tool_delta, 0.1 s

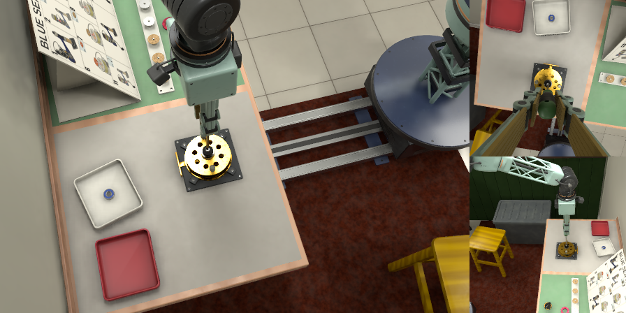R -32 841 439, 0 100 0, -30 0 95, 29. Camera 1050, 3 92 39, 100 -3 0

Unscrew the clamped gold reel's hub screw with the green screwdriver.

R500500500500501500471
